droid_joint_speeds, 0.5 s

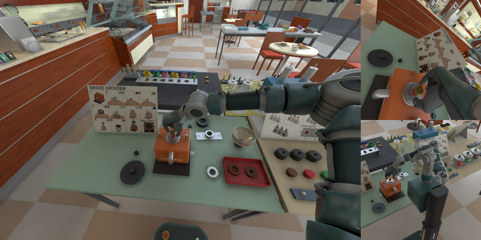R joints 106 28 -114 109 87 -35 19, 480 78 187, -1 -1 -100, 42 91 -1, 22, tips 15 21 124, 15 73 125, 7 43 74, -10 40 66, -22 39 59. Torso joints 692. Base. Head 6 46. Camera 134 6 635, 69 7 -72, 10 -99 0

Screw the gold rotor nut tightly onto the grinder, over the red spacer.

[-0.65, -0.13, 0.83, -0.63, 0.82, -1.04, -2.22, 0.77, 0.000, 0.000, 0.000, 0.000, 0.000, 0.000, 0.000, 0.000, 0.000, 0.000, 0.000, 0.000, 0.000, 0.000, 0.000, -0.004, 0.000, 0.000, 0.000, 0.00, 0.00]
